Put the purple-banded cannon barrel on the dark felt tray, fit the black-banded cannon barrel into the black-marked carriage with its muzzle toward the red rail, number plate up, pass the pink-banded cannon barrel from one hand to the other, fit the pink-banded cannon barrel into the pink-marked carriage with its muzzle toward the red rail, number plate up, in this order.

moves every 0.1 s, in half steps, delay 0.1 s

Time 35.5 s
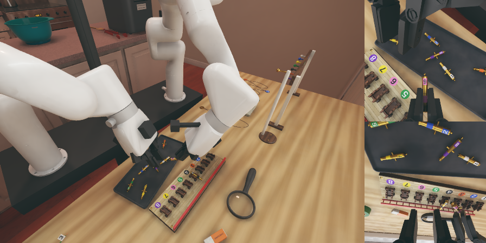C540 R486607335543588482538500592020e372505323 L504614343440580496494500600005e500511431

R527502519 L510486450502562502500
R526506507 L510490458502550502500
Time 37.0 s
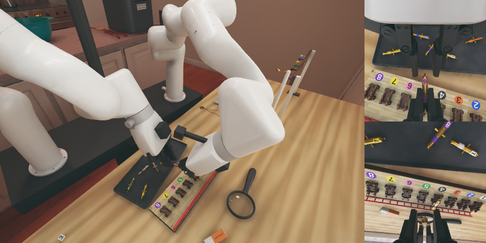C540 R495612337543588480537503593020e387502334 L507611332443579523538500593005e507531413

R510510496
R506506498e510500504
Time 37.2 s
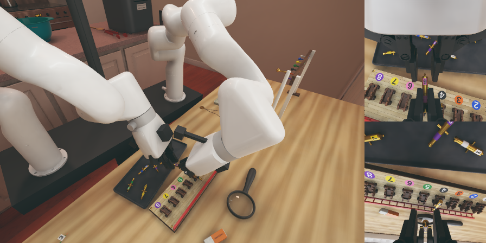C540 R496613336543588480537503593020e389502334 L507611332443579523538500593005e507531413

Re506498506
hold
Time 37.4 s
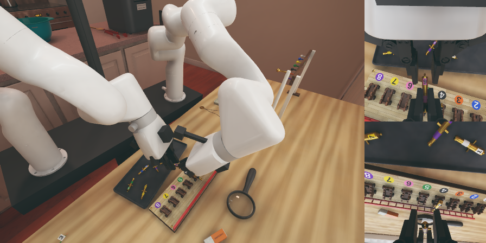C540 R497614336543588480537503593020e391502334 L507611332443579523538500593005e507531413

hold
R500500502500500500480
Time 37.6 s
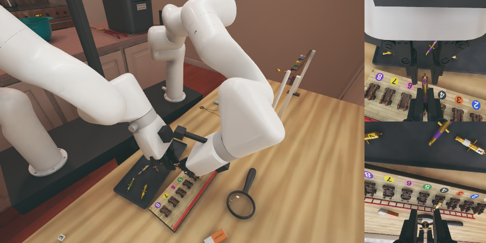C540 R497614336543588480537503593020e391502335 L507611332443579523538500593005e507531413

hold
hold
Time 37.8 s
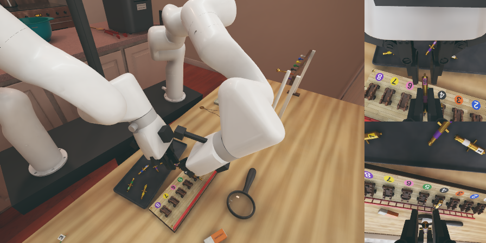C540 R497614336543588480537503593012e391502335 L507611332443579523538500593005e507531413

hold
hold
